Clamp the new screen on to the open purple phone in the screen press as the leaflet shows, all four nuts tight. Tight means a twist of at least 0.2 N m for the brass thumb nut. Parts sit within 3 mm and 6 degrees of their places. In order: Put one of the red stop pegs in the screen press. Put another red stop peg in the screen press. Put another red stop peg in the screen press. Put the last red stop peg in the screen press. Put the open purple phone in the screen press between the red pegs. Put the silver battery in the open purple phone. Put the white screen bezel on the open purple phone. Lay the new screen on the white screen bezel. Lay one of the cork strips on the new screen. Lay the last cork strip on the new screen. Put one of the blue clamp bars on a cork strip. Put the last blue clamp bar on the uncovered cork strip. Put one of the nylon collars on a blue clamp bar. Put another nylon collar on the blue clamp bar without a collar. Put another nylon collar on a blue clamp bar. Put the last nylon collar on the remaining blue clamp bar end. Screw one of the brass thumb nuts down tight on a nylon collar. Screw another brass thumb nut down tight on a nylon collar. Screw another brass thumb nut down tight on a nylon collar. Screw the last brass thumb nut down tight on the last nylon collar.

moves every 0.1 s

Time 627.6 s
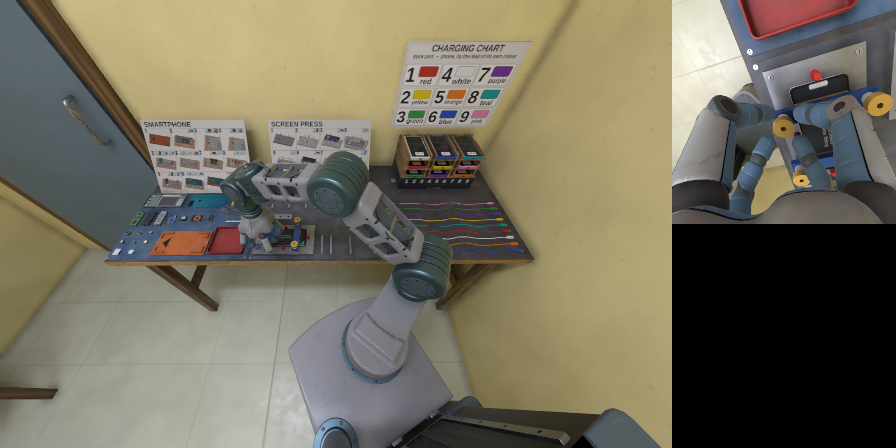C552 R440663358500600500587500549036t500472657i528500657m500527657r472500657e502572331 E473552

R500470500
R500455500
R500446500
R500446500
R500457500e504493499
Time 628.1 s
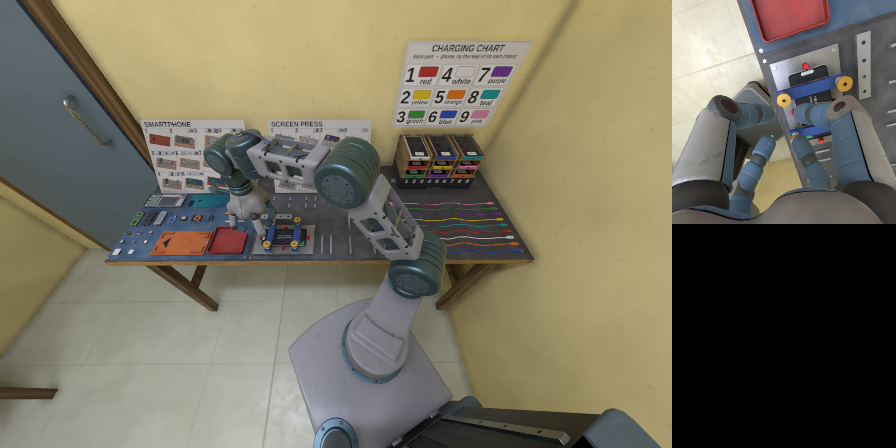C552 R440637358499600500587501549036t500472657i528500657m500527657r472500657e506565330 E473552

R499471500
R500486500
hold
R500500500
hold
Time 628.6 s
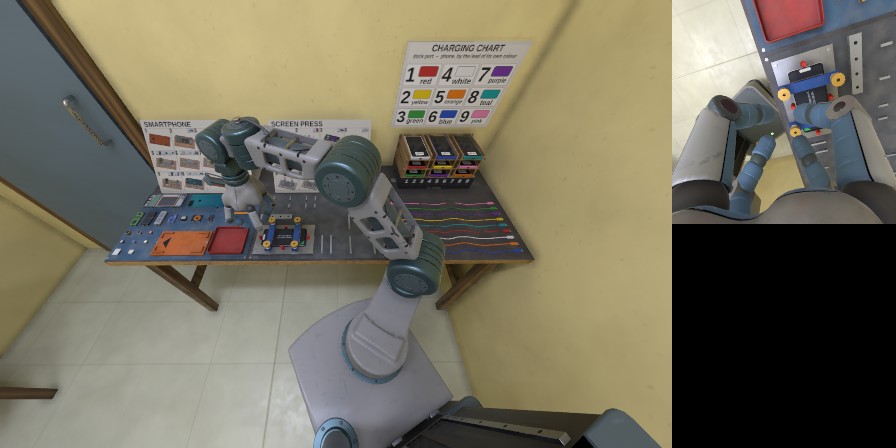C552 R440632358500600500587500549036t500472657i528500657m500527657r472500657e506564330 E473552

hold
hold
hold
hold
hold
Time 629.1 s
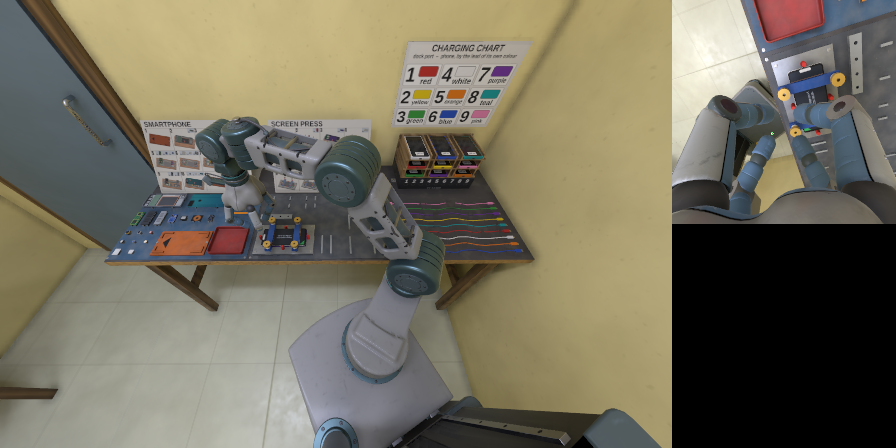C552 R440632358500600500587500549036t500472657i528500657m500527657r472500657e506564330 E473552

done
